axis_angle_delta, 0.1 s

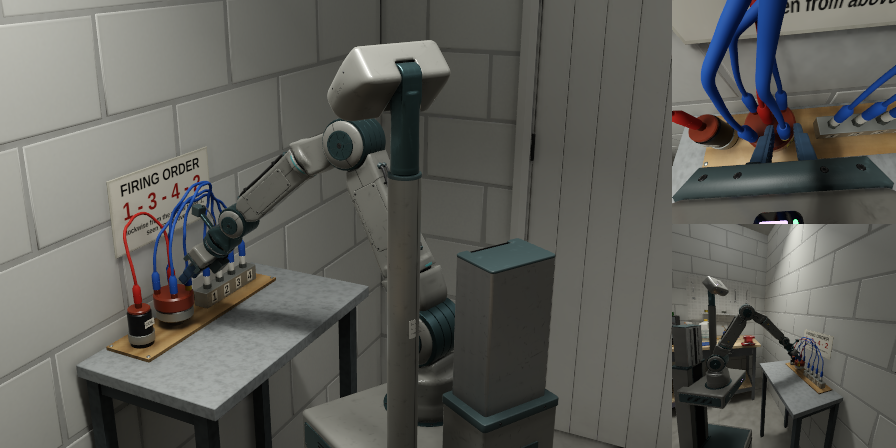R 616 272 128, 60 34 -72, 51 -86 1, 27. Base. Camera -1043 820 850, 82 -47 -33, -50 -87 -2

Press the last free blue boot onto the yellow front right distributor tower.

position: -0.2 -0.1 0.1; rotation: -0.15 0.94 -0.32 0.1; gripper: 3.2
base: 0.0 0.0 0.0
